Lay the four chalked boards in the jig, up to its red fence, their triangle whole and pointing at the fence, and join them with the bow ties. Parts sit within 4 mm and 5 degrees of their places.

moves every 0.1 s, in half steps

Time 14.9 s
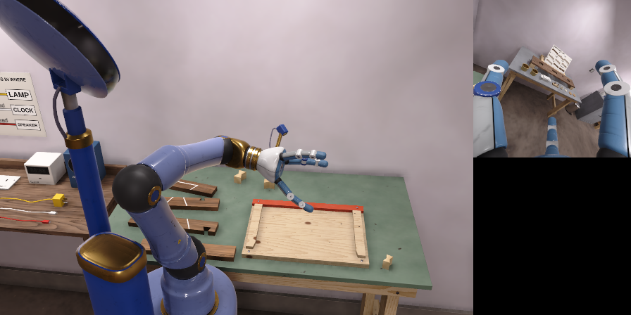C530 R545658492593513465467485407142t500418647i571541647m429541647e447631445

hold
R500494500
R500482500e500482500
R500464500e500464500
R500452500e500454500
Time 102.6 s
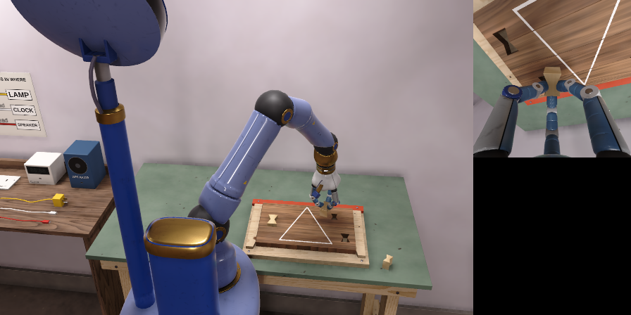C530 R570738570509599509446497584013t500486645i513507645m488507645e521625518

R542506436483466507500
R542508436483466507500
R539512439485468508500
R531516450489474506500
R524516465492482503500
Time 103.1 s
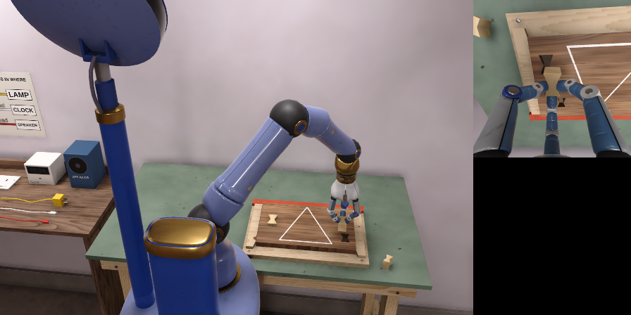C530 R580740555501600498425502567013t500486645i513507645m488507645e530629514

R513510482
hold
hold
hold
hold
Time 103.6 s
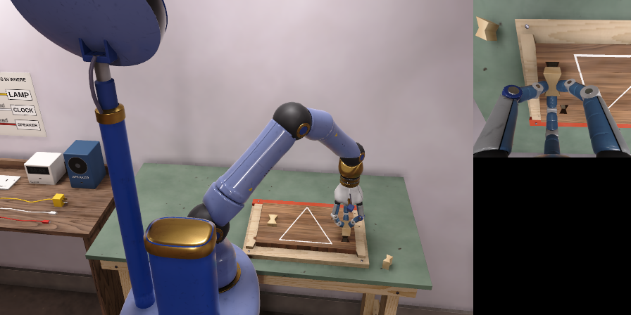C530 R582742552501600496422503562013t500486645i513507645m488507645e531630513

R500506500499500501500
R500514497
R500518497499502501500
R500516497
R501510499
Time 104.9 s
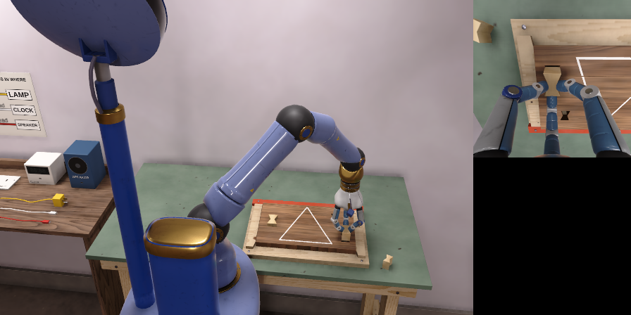C530 R582747551500600495422503563013t500486645i513507645m488507645e533633514

R500512500
R500512500
R500514500
R500516500
R500514500
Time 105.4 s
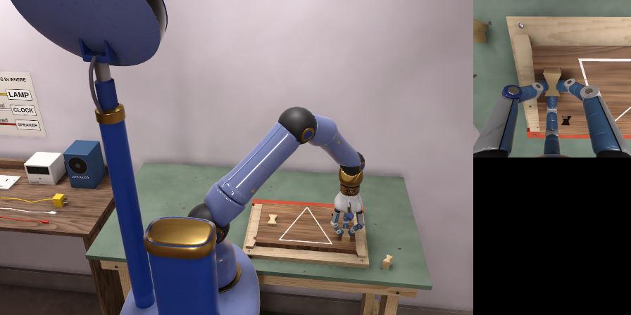C530 R582750551500600495422503563013t500486645i513507645m488507645e534635515

R500510500
R500506500
R500504500
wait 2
R500500500t500511494i487491492m512492493
R499498501t500501500i499500500m501500500
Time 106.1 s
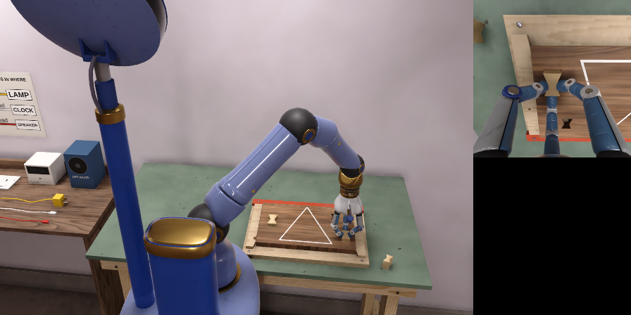C530 R582752551500600495422503563013t500485645i513507645m488507645e535635516

Rt500499500i501500500m499500500
R500496500t500499500i501501500m499501500
R500494500t500499499i501501499m499501499
R500490500t500498499i502501499m498501499
R500472500t500490500i508505500m492505500
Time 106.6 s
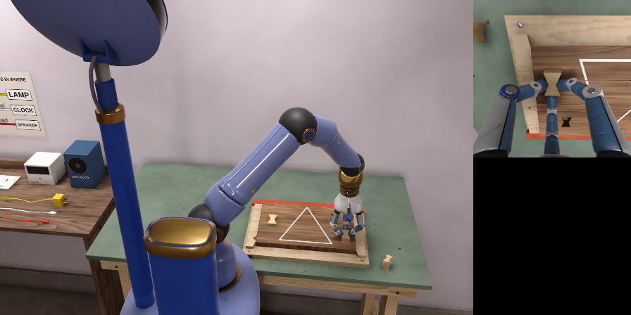C530 R582751551500600495422503563019t500483645i516509646m486508645e534635515

R503456497501502499500i508505501m491505501
R515458484507508490500t500493501
R530472470512514481500m496502501
R541486461516518474500
R545494457518520474500m499501501
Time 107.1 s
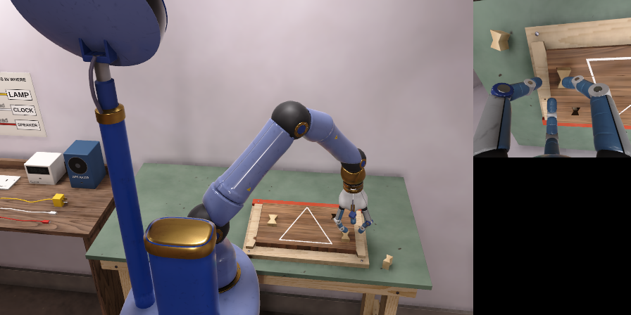C530 R588743546512599502429507570038t500473646i524513646m476513646e529628510

R550498451517522478500
R558502445515524487500
R561508445509526502500
R560512446500526518500
R557520452494524527500
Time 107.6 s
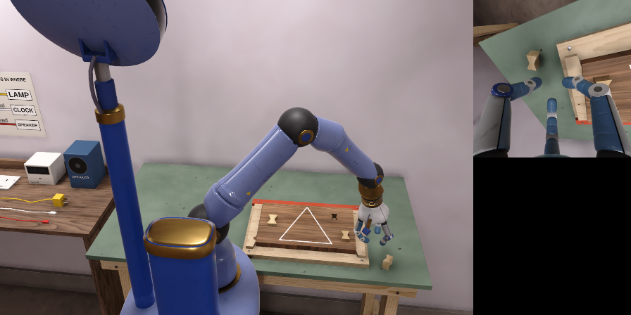C530 R602744533517598507446503584039t500473646i524514646m476514647e535630502

R552526458491520527500
R539528468491516522500
R526526477494512516500
R514516488
R504506496499502501500
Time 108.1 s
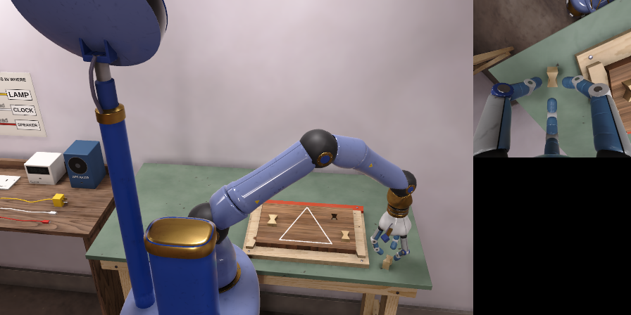C530 R611750525500600500457500591039t500473646i524514646m476514647e546644502

hold
hold
hold
R499514501500498500500
R497526503
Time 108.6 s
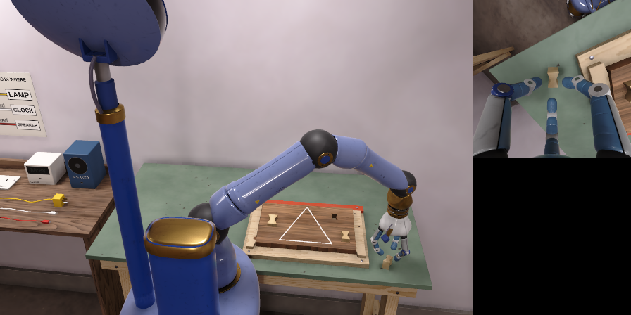C530 R611751525500600500457500590039t500473646i524514646m476514647e546645502

R499530504
R499524501
R500514500
hold
hold
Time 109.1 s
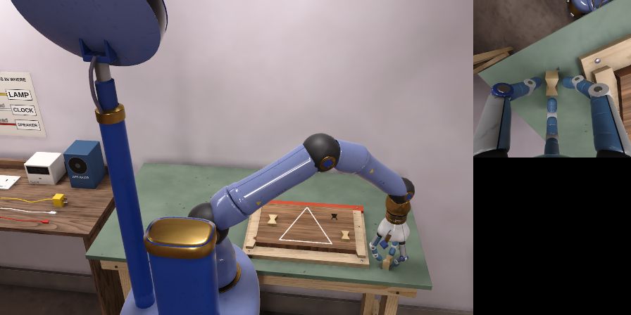C530 R611756526500600500457500590039t500473646i524514646m476514647e548647503

hold
Rt500504500i496498500m505497500
hold
Rt500504500i496498500m505497499
Rt500504500i496498500m505497499
Rt500504500i496498500m504498500
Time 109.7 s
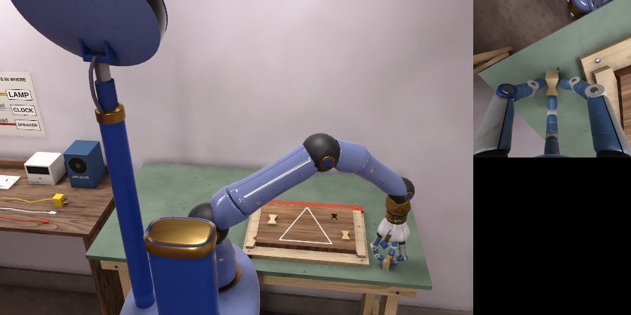C530 R611756526500600500457500590026t500479646i519511646m482510646e548647503

Rt500504500i496498500m504498500
Rt500504500i496498500m504498500
Rt500504500i496498500m504498500
Rt500504500i496498500m504498500
Rt500504500i496497500m504498500
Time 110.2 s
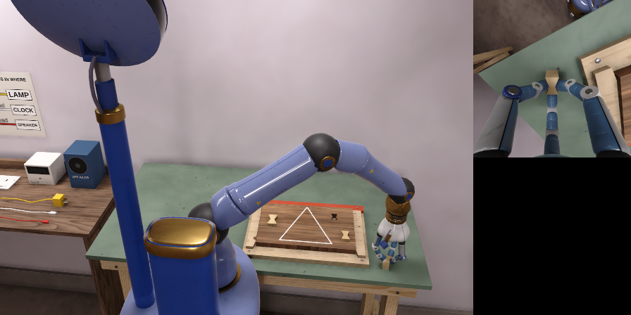C530 R611756526500600500457500590014t500485646i513508647m488507647e548647503

Rt500504500i496497500m504497500
Rt500503499i496497498m505497498
Rt500511494i485491490m515491490
Rt500519489i476486482m524486482
R500492500t500520488i475486481m524486481
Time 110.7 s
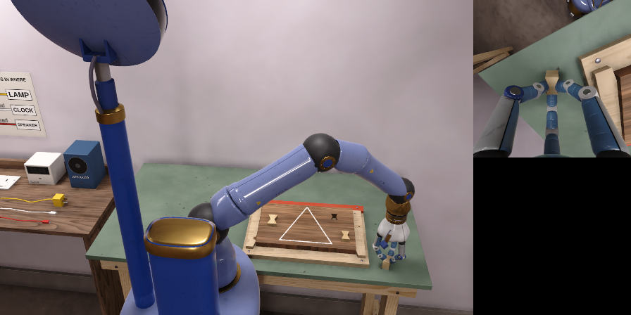C530 R611756526500600500457500590009t500487646i511507646m490506646e548647503

R500478500t500520488i475485481m525486481
R500466500t500521487i474485480m525486480
R499464499
R500472500
R500486500
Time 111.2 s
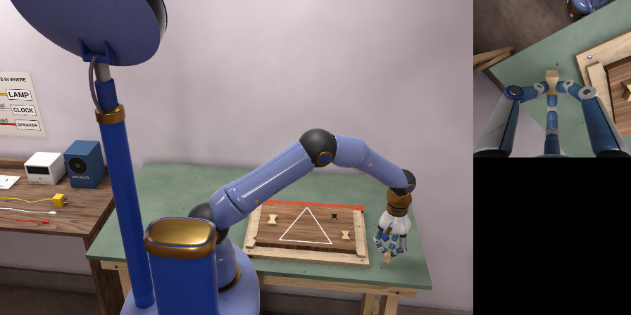C530 R611749526500600500457500590009t500487645i511507646m490506645e546644502

hold
hold
R491480513503496497500
R482460529504492493500
R466452553506488484500
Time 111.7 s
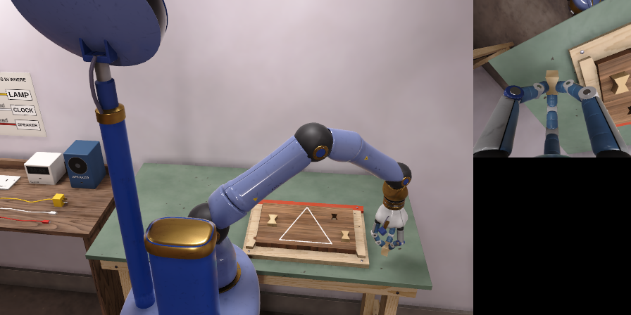C530 R608743530504600502453500589009t500487645i511507646m490506645e543639502

R454458572507484480500
R443470586509480478500
R440482594507478480500
R440492596502476489500
R441496598497478497500
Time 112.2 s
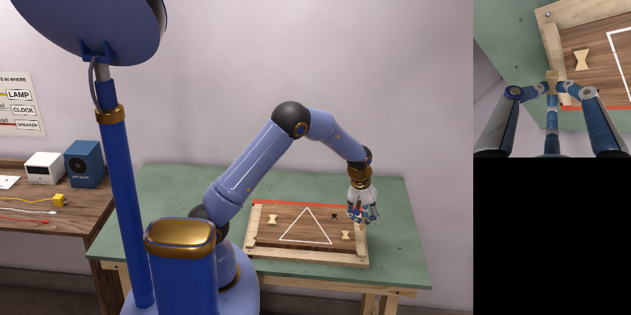C530 R596738551518598509439504579009t500487645i511507646m490506645e530628509

R444500598490478508500
R445504596487478515500
R448510590484478521500i475484480m525486481
R453512582486482522500
R466514561490486518500
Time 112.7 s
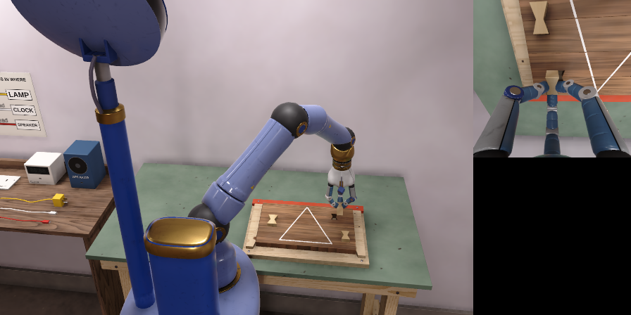C530 R580740576503600499424503565009t500487645i511507646m490506645e530635524

R478516539493490510500
R488510519
hold
hold
hold
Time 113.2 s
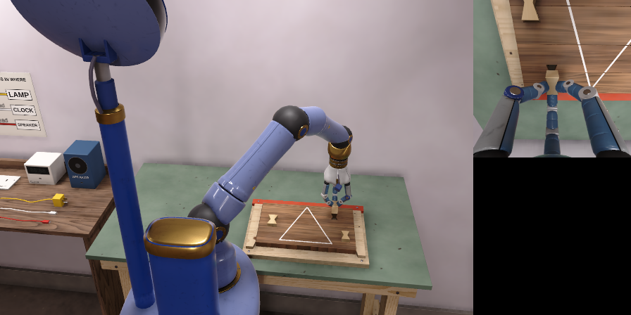C530 R578742580500600497422502563009t500487645i511507646m490506645e532639528

hold
R500508500499500501500
R501516499
R504518498499502501500
R503516497
R500510497499502501500
